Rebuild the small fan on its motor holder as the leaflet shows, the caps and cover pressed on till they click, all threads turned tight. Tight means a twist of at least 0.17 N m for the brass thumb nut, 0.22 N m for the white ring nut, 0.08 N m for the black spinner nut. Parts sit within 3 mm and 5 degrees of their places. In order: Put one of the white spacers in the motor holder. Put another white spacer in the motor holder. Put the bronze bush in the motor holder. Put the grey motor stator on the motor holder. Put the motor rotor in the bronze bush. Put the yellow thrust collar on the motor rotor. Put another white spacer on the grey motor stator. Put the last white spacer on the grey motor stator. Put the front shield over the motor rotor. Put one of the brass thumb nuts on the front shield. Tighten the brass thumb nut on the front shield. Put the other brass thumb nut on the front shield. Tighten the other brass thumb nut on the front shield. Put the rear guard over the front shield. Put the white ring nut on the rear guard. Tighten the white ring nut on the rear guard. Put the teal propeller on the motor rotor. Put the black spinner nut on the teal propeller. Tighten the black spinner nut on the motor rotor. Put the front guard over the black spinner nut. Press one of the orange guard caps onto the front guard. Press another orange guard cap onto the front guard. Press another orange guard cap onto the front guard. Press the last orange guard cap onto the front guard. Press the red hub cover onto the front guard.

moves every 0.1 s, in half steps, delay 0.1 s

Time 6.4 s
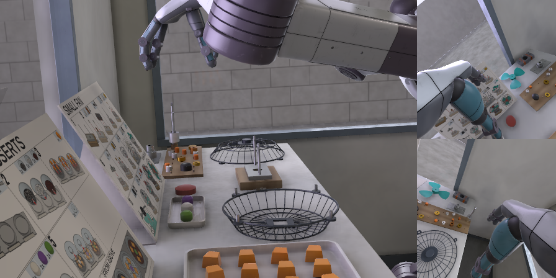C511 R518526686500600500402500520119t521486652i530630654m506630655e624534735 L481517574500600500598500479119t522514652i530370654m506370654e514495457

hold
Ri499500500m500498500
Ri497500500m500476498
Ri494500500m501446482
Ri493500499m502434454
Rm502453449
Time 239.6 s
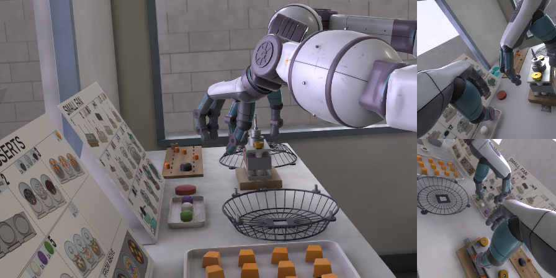C511 R526561570500600500420500441074t521513653i529611655m506605654e584504696 L503558541476594524566534433040t522472653i530412654m506412654e589528410

Rt500509500i500489500m500489500
Rt500508500i500489500m500489500
Rt500508500i501489500m500489500
Rt500508500i501489500m500494500
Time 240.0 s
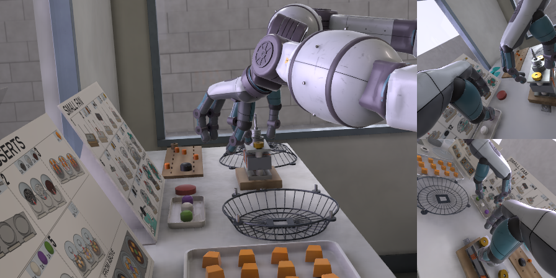C511 R526561570500600500420500441049t521524653i529597655m506590655e584504696 L503558541476594524566534433040t522472653i530412654m506412654e589528410

Rt500508500i500489500m500495500
Rt500503500i500495500m500496500
Rt500503500i500495500
Ri500498500m500499500
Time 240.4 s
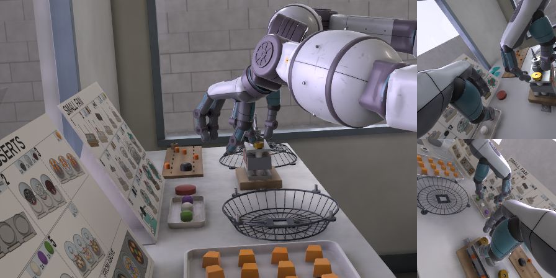C511 R526561570500600500420500441032t521532653i530585655m506583655e584504696 L503558541476594524566534433040t522472653i530412654m506412654e589528410

Rt501507498i500495499m500498499
Rt500501500i500498500m500499500
Rm500500501
Rm500501501
hold
Rm500500499
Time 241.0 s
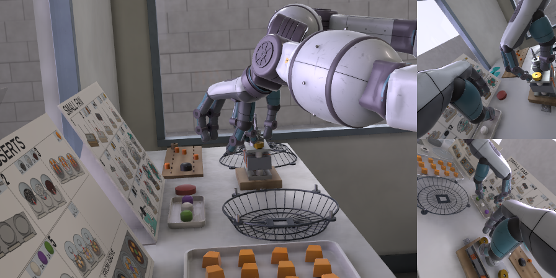C511 R526561570500600500420500441028t521533653i530582655m506582654e584504696 L503558541476594524566534433040t522472653i530412654m506412654e589528410

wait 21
R500504500
R500512500
R500520500
R500522500e497506496
R500518500e500502500
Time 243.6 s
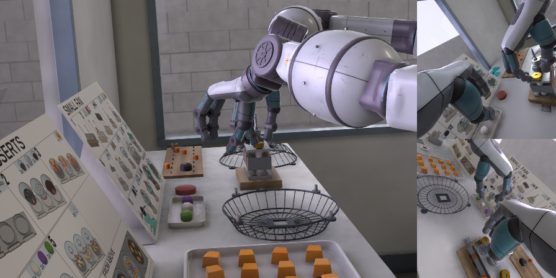C511 R526563571500600500420500441028t521533653i530582655m506582654e584505696 L503558540476594524566534433040t522472653i530412654m506412654e589528410

R502510500
R502504500
R500502500
hold
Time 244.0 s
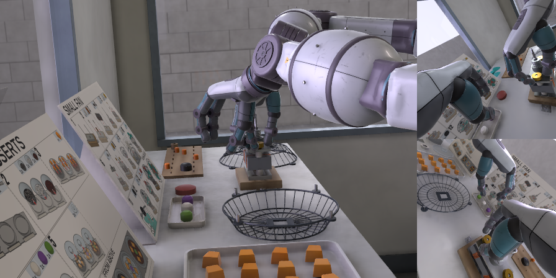C511 R526565570500600500420500441028t521534653i530582655m506582654e584505696 L503558541476594524566534433040t522472653i530412654m506412654e590528410

Rt500502500i500499500m500499500
Rt500506500i500495500m500496500
hold
Rt500506500i500495500m500496501
Rt500507499i500495500m500496500
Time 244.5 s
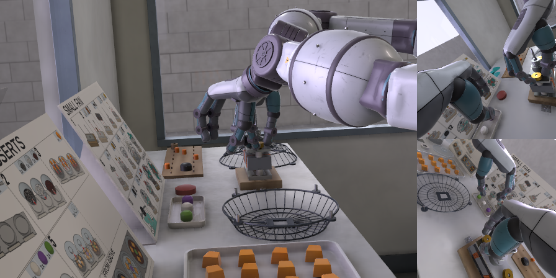C511 R526565571500600500420500441020t521537654i530577655m506579655e584505696 L503558541476594524566534433040t522472653i530412654m506412654e590528410

Rt500507499i500495500m500499500
Rt500507500i500494500m500501500
Rt501511497i500494498m500496499
Rt502522493i499488495m500491497
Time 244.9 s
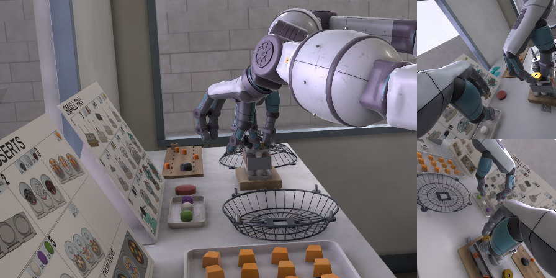C511 R526565570500600500420500441015t521540654i530573655m506577655e584505696 L503558541476594524566534433040t522472653i530412654m506412654e590528410

Rt504531487i499482492m501488495
hold
Rt504531488i499481493m501488496
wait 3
R498502500500520500500
R496502501500542500500
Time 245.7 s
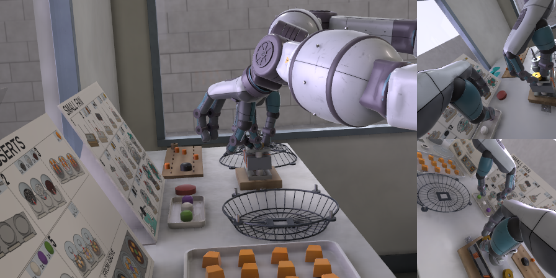C511 R526565570500600500419500441012t521541653i530572655m506576655e584505696 L503558541476594524566534433040t522472653i530412654m506412654e590528410

R494502501500562500500e470490467
R494502503502572500500
R494502503502578502500e452480443
R495500505502578502500
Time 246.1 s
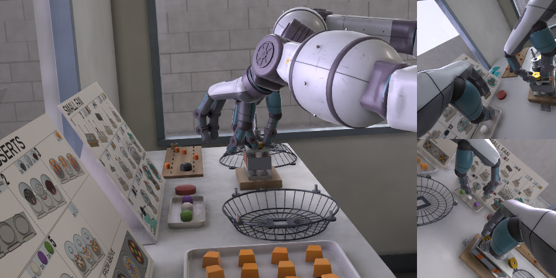C511 R526565570501600499401500486012t519541653i530571654m506576655e577503688 L503558540476594524566534433040t522472653i530412654m506412654e589529410

R497500507502570502500
R497500509502558500500
R497500509502536500500t508532488i499484493m501487494e478490469
hold
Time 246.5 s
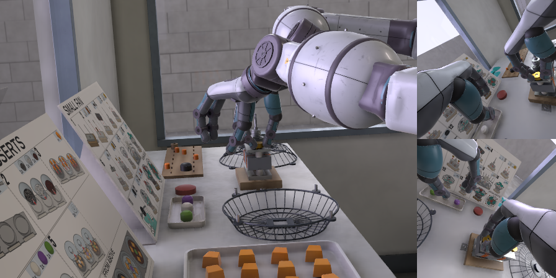C511 R525565570500600499403500523012t518541653i530571654m506577655e570502680 L503558540476594524566534433040t522472653i530412654m506412654e589529410

R500500510
Rt503530488i499484493m500488495
hold
Rt499514495i499492497m500494498
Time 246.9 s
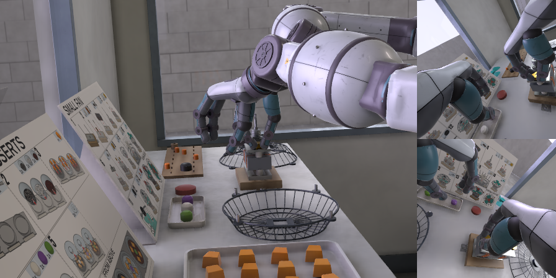C511 R525565570500600500403500525008t526544653i531569653m506576655e569501678 L503558540476594525566534433040t522472653i530412654m506412654e589528410

Rt500499500i499501500m501500500
Ri499501500m501501500
Rt499500500i499501500
Rt499500500i499500500m500501500
Ri499500500m500501500
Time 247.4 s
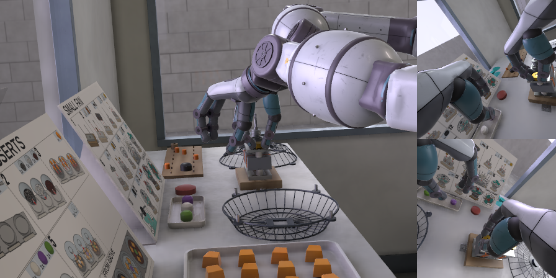C511 R525565570500600500403500526013t527541654i531572654m506578655e569501678 L503558540476594525566534433040t522472653i530412654m506412654e589528410

Rt498496500i500504500m500505500
Rt496492499i499510499m500506499
Rt494491499i499510499m500504499
Rt494493499i498508500m500501500
Rt497498500i499502501
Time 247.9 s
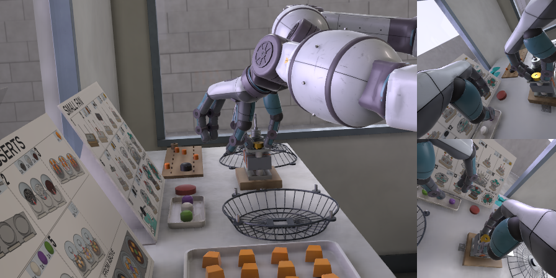C511 R525565572500600500403500526027t523534653i530581654m506583654e570501679 L503558541476594524566534433040t522472653i530412654m506412654e589528410

Rt500501500i500499501
Rt501502501
hold
hold
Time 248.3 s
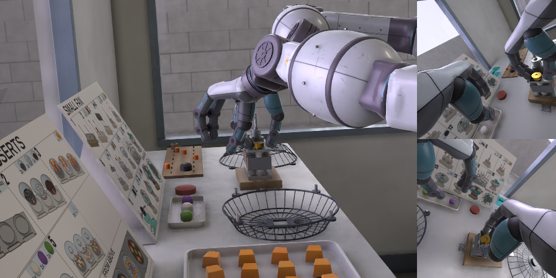C511 R525565571500600500403500526030t521533653i530583655m506583655e569501679 L503558541476594524566534433040t522472653i530412654m506412654e589528410

Rt500501500
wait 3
R500500500500486500500
R500500498500470500500
R502502500500456500500
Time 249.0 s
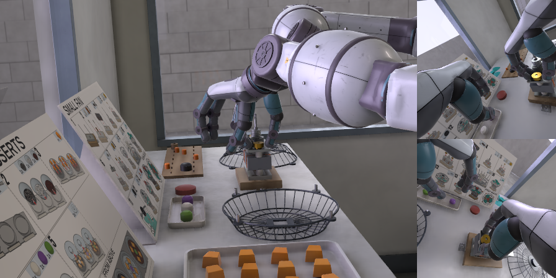C511 R525565571500600500403500523029t521534653i530582655m506583655e570501679 L503558540476594524566534433040t522472653i530412654m506412654e589528410

R502502500500448500500e534506543
R502502500500444500500
R502502500498442498500
R500502500498444498500e538510546
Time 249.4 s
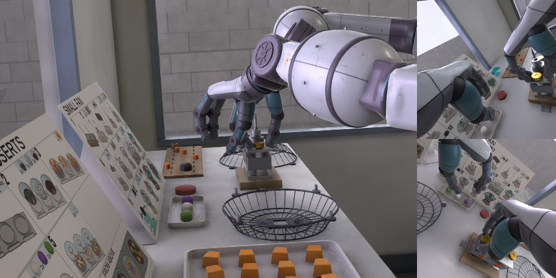C511 R526565571500600501401500490029t521534653i530582655m506583655e576502687 L503558541476594524566534433040t522472653i530412654m506412654e589528410

R500500500498448498500
R500500500498458498500
R500500500498468498500
R500502500498482500500
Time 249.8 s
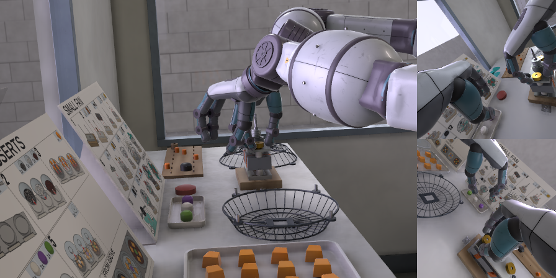C511 R526565570500600501411501454028t521534653i530582655m506583655e582505694 L503558541476594524566534433040t522472653i530412654m506412654e589528410

hold
hold
Rt500502500i500498500m500498500
Rt500505500i500495500m500495500
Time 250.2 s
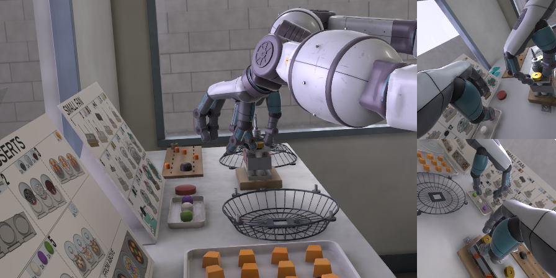C511 R526565570500600500414500449028t521534653i530582655m506582655e583505695 L503558540476594524566534433040t522472653i530412654m506412654e589528410

Ri500495500m500494500
Rt500506500i500495500m500494500
Rt500506500i500495500m500494500
Rt500506500i500494500m500499500
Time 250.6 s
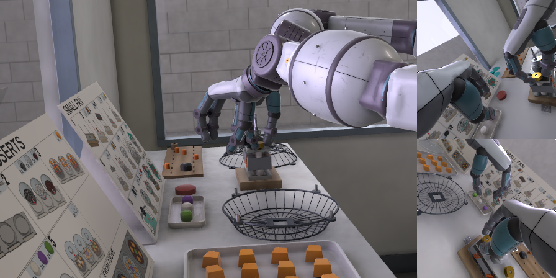C511 R526565570500600500414500449018t521538654i530576655m506576655e583505695 L503558541476594524566534433040t522472653i530412654m506412654e589528410

Rt500507498i500496499m500497499
Rt502518494i499490496m500494497
Rt503528489i499484493m500489495
Rt503531488i499481493m500488495
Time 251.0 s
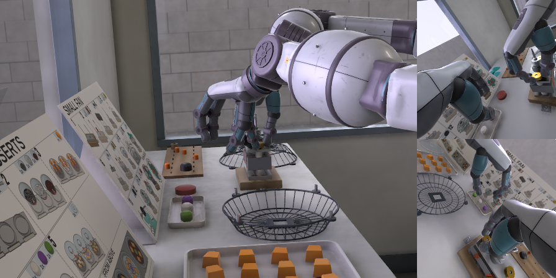C511 R526565570500600500414500449014t522541653i530574654m506575655e583505695 L503558540476594524566534433040t522472653i530412654m506412654e589528410

hold
Rm501487495
Rt499527489i500486494
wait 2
R494500503500518500500t498526490i499488495m502487494
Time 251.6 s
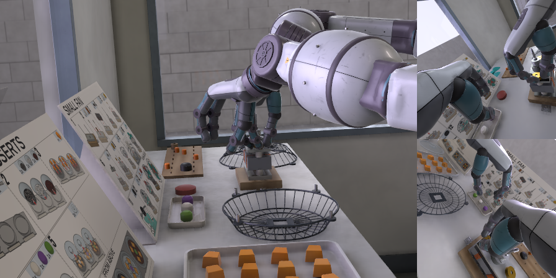C511 R526565570500600500414500449008t524543652i531569653m505575655e583505695 L503558540476594524566534433040t522472653i530412654m506412654e589528410

R495500505500540500500
R495500505500558500500e472486468
R493500505502570500500
R493500507502576500500i498491496m501484493e454480445
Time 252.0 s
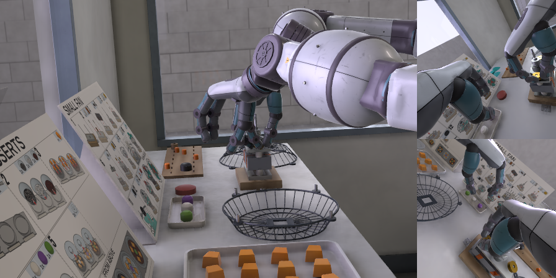C511 R526565570500600499403500474009t521543652i531567652m506578655e578503689 L503558540476594524566534433040t522472653i530412654m506412654e590528410

R493500509502576500500e453482441
R496500511502568500500e458488444
R496500515502556500500e468490455
R498502514502534500500t506528489i499495498m500481492
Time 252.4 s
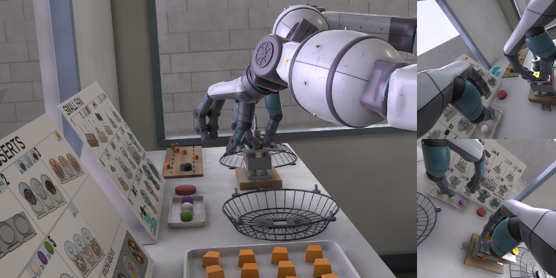C511 R525565569500600499402500520009t517542652i530565651m507579655e569501678 L503558540476594525566534433040t522472653i530412654m506412654e589528410

R501502516504516499500t508528489i499492496m500484494
R501502516
R501502516502504500500
hold
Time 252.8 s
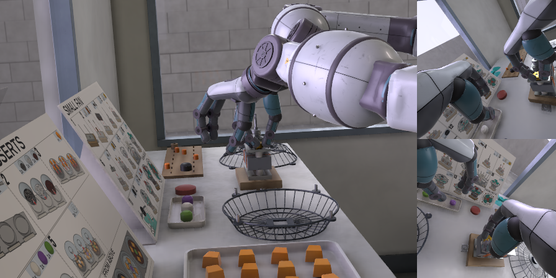C511 R525565569500600500404500529009t517542652i530563650m507580656e568501676 L503558540476594525566534433040t522472653i530412654m506412654e589528410

Rt504515496i500497499m500492498
Rt499500500i500501500m500499500
Rt500499500m500501500
hold
Rt501500500i499502501m500501500
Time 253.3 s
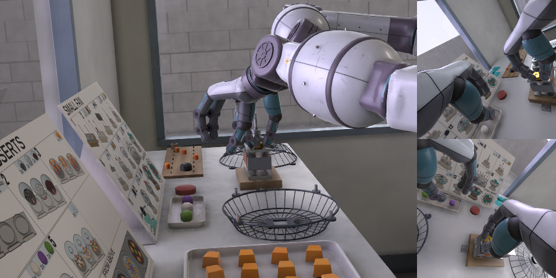C511 R525565569500600500404500530012t516540653i531563650m507581656e568501676 L503558540476594525566534433040t522472653i530412654m506412654e589528410

Rt501500500i500503501m500501500
Rt501496499i500508501m500505499
Rt503492500i500516504m500506499
Rt504494500i499522505m499504499
Rt503497501i498525506m499499500
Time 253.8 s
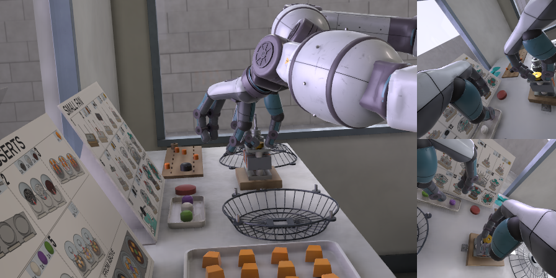C511 R526565569500600500404500530021t518534653i531566649m507587655e568501676 L503558540476594525566534433040t522472653i530412654m506412654e589528410

Ri498527506m500496500
Rt501501500i497528505
Rt501501500i499506501
Ri501492500m499499500
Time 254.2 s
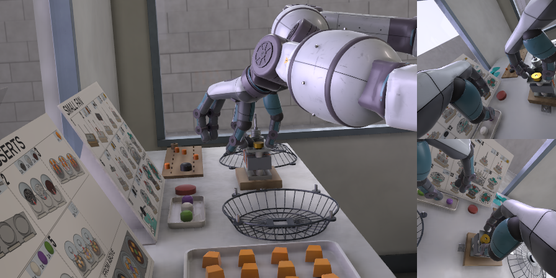C511 R525565572500600500405500531035t521533653i528594655m506582654e569501678 L503558541476594524566534433040t522472653i530412654m506412654e589528411

Rt501506499i502493499
Rt501512498i501492498m500496499
Rt501513497i500494498
R500500500500492500500t500496501i500496500m500501500
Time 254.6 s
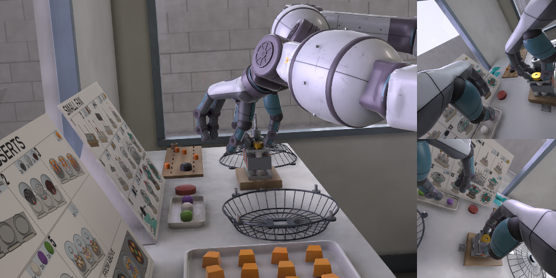C511 R526565571500600500405500531021t522540652i530583654m506579654e568501677 L503558540476594524566534433040t522472653i530412654m506412654e589528410

R500500500500476500500t500493501i500499501
R498500500500456500500t500492501
R500500500500442500500t500496500e540506556
R502502500498436498500
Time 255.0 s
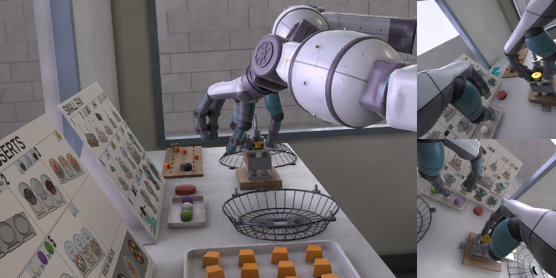C511 R525565571500600501401500511029t522533653i530582655m506582654e571502681 L503558540476594524566534433040t522472653i530412654m506412654e589528410

R502502500498434498500t500501500
R502502500498432498500e543516551
R502502500498434500500
R500502500498442500500
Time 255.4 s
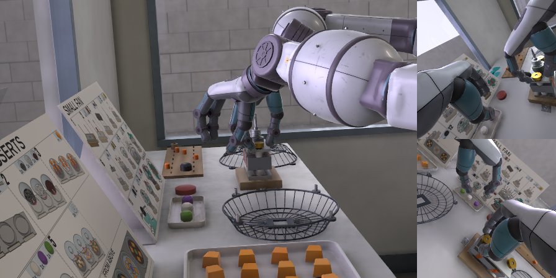C511 R526565571500600501406501466029t522533653i530582655m506582654e579504691 L503558541476594524566534433040t522472653i530412654m506412654e590528410

R500500500498454498500
R500500500498470498500
Re507500507
R502500498498496500500
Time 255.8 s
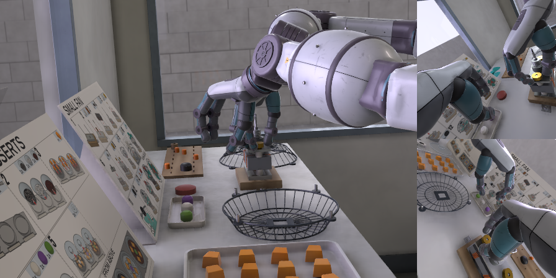C511 R526565571500600501419500441029t522533653i530582655m506582654e584505696 L503558541476594524566534433040t522472653i530412654m506412654e589528410

hold
R500502500
hold
Rt500503500i500496500m500497500
Rt500505500i500495500m500495500
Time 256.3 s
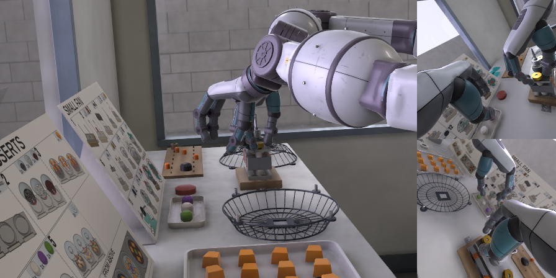C511 R526565570500600500419500441028t522533653i530582655m506582654e584505696 L503558541476594524566534433040t522472653i530412654m506412654e589528410

Ri500494500m500495500
Rt500505500i500494500m500495500
Rt500505500i500494500m500495500
Rt500505500i500497500m501500500
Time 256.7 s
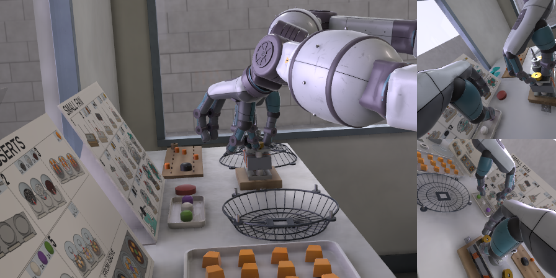C511 R526565571500600500419500441018t522538654i530575655m505576655e584505696 L503558541476594524566534433040t522472653i530412654m506412654e589528410

Rt500506498i500496498m500498499
Rt501517495i500489496m500495498
Rt502527490i499482493m500490496
Rt503529489i499481493m501490496
Rt503530489i499481493m501489496
hold
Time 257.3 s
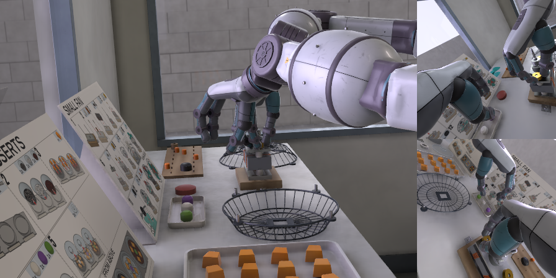C511 R526565570500600500419500441012t521540653i530572654m505574655e584505696 L503558540476594524566534433040t522472653i530412654m506412654e589528410

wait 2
R498502500500520500500
R498500500500540500500
R498500500500560500500e472484468
R496500503500572500500
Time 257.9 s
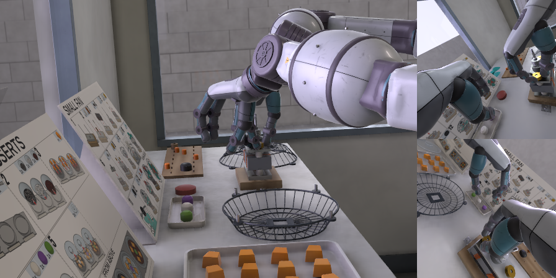C511 R526565570500600500408500461012t518540653i530571654m505575655e581504693 L503558540476594524566534433040t522472653i530412654m506412654e589528410

R497500505502578500500t508530489m501489495
R495500507502578500500e451482437
R495502509502570502500t509529489i499485494m501486494
R498500513502558502500
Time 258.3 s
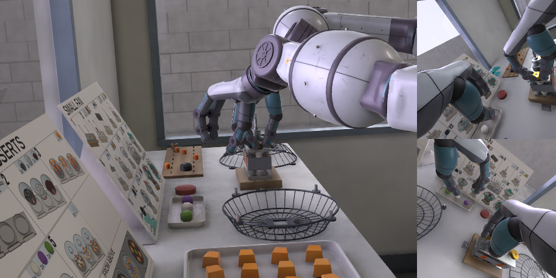C511 R525565569500600499401500510008t523543653i530566653m506578655e572501682 L503558540476594525566534433040t522472653i530412654m506412654e590528410

R500500514504536499500i499491496m501483493
Rt498522491i499488495m500485495
hold
hold
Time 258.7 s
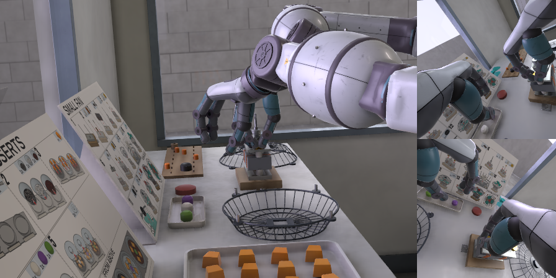C511 R525565569499600500403500525002t527548651i530563652m505578656e569501678 L503558540476594525566534433040t522472653i530412654m506412654e589528410

Rt498524490i499488494m501484493
Rt499512496i500494497m501492497
Rt500499500i501500500m501500500
Ri500501500m500501500
hold
Rt499500500i499501500m499500500
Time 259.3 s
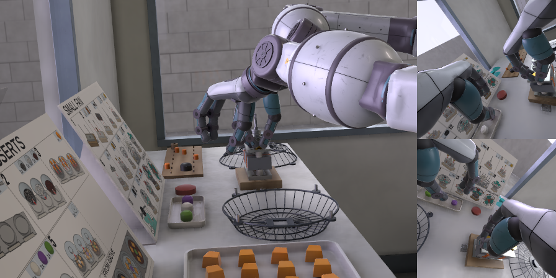C511 R525565569499600500403500525006t528546652i531565652m506580657e569501678 L503558540476594525566534433040t522472653i530412654m506412654e589528410

Rt499499500i499501500m500500499
Rt499495500i499506500m500504499
Rt496488500i499517501m500506498
Rt494488501i498521502
Rt495493501i499521503m500500499
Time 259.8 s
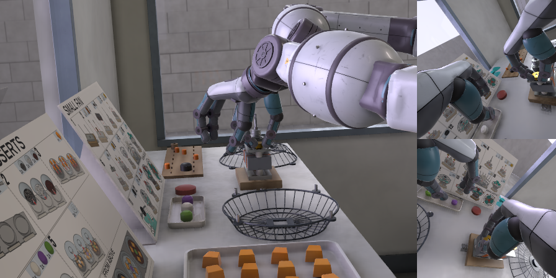C511 R525565571500600500403500526026t525536652i530579653m506586655e569501678 L503558540476594525566534433040t522472653i530412654m506412654e589528410

R501502504i499509501m500497500
R499500496500500500500i500499501
R499500496i500495500
Rt500502500i501500500m500499500
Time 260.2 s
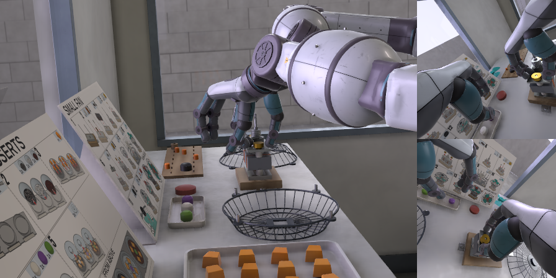C511 R525565571500600500403500526030t522534653i529585655m506583655e569501679 L503558540476594524566534433040t522472653i530412654m506412654e589528410

Rt500508499i500499499m500497499
Rt499500500i500499500m500499500
Rt499500500i500499500
Rt499496501i500498501m500501501
Rm500501500
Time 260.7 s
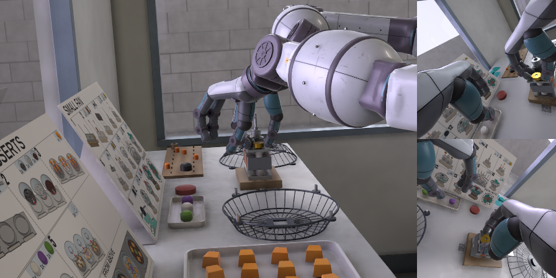C511 R525565571500600500403500526027t521536653i530584654m506581655e569501678 L503558541476594524566534433040t522472653i530412654m506412654e589528410

Ri500498500
hold
R500500500500498500500
R500500500500486500500
R500500500500472500500e519502525
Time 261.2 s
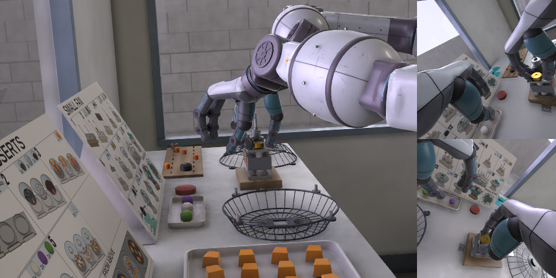C511 R525565571500600500403500525028t521534654i530582654m506582655e570501679 L503558540476594524566534433040t522472653i530412654m506412654e589528410

R502502500500458500500
R502500500500448498500e534506543
R502500500498442498500
R500500498498442500500e538512546
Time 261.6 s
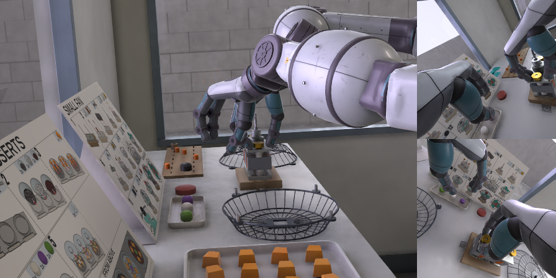C511 R526565571500600501400500495028t521534654i530582654m506582655e576502687 L503558541476594524566534433040t522472653i530412654m506412654e589528410

R500502500498444500500
R500502500498448498500
R500502500498458498500e525506528
R500500500498468500500
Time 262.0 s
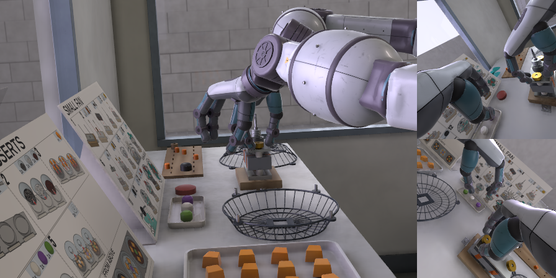C511 R526565571500600501407500462028t521534654i530582654m506582655e580504693 L503558541476594524566534433040t522472653i530412654m506412654e590528410

R500500500498482500500
hold
hold
hold
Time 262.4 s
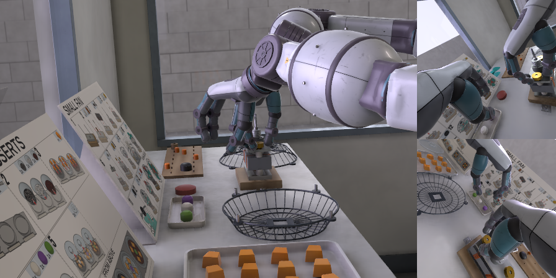C511 R526565570500600500414500449028t521533654i530582654m506582654e583505695 L503558541476594524566534433040t522472653i530412654m506412654e589528410

Rt500504500i500498500m500497500
Rt500506500i500496500m500495500
Rt500506500i500496500m500495500
Rt500506499i500495500m500495500
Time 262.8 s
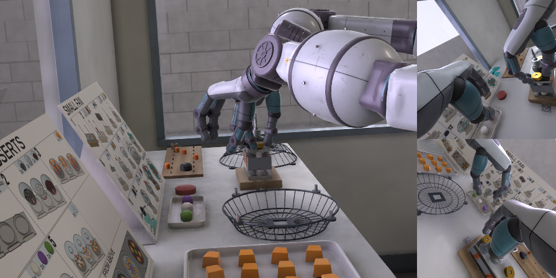C511 R526565571500600500414500449021t521537654i530579654m506578655e583505695 L503558541476594524566534433040t522472653i530412654m506412654e589528410

Rt500506499i500495500m500495500
Rt500501500i500495500m500499500
Rt500504499i500498499m500498499
Rt502516495i500492497m500495497
Rt503527490i500486494m501491496
Rt504531488i499483493m501490495
